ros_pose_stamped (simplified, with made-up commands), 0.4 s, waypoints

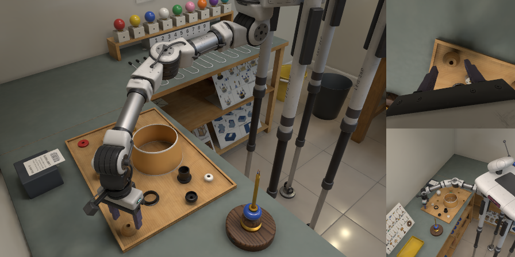R 708 491 57, -1 1 -100, 84 -55 -1, 64. Base. Camera 580 1016 762, -10 -78 -61, -99 14 -3
pose: {position: {x: 0.7080, y: 0.4905, z: 0.0572}, orientation: {x: -0.880, y: -0.475, z: 0.000, w: 0.008}}
gripper: {position: 0.0642}
base: {forward: 0.0000, left: 0.0000, turn_left: 0.000}

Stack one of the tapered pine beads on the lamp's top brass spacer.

pose: {position: {x: 0.7115, y: 0.4908, z: 0.0205}, orientation: {x: -0.881, y: -0.473, z: -0.002, w: 0.004}}
base: {forward: -0.0002, left: 0.0001, turn_left: 0.000}
